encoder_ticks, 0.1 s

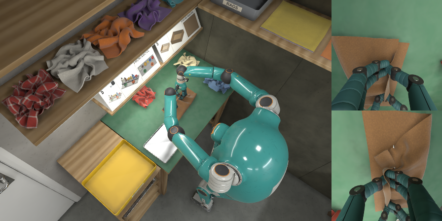R joints 73 41 -60 56 -92 86 26, 555 -207 22, -15 18 -97, -99 -2 15, 0, tips 0 -5 143, 12 5 144, -12 6 145. L joints 85 6 -66 42 -105 73 51, 552 -99 24, 6 -18 -98, 100 1 6, 0, tips 0 4 143, 12 -2 144, -12 -6 145. Torso joints 478. Base. Camera 65 607 1422, 31 -41 -86, -78 -62 1
2877,2511,1361,2685,1003,3024,2346,0,0,-5,143,12,5,144,-12,6,145,3016,2114,1298,2526,855,2882,2629,0,0,4,143,12,-2,144,-12,-6,145,478,0,0,2048

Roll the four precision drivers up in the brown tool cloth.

2881,2501,1357,2668,1015,3049,2344,0,0,9,135,12,-5,139,-12,-6,139,3014,2113,1302,2527,866,2895,2623,0,0,-9,135,12,6,140,-12,7,139,478,0,0,2048
